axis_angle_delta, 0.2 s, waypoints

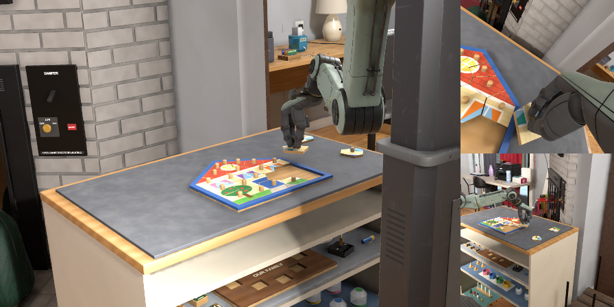R 591 -196 76, 0 0 -100, 100 -7 0, 2, tips 20 44 149, 30 66 150, 8 65 151, -13 49 76. Base. Camera -801 851 615, 82 -48 -31, -52 -85 -5

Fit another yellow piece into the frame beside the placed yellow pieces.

position: -1.0 1.0 0.0; rotation: 0.00 0.00 1.00 9.0; gripper: 0.0; thumb: 0.0 0.3 -0.1; index: 0.0 -0.1 -0.1; middle: 0.0 -0.3 -0.2; ring: 0.0 0.0 0.1
base: 0.0 0.0 0.0
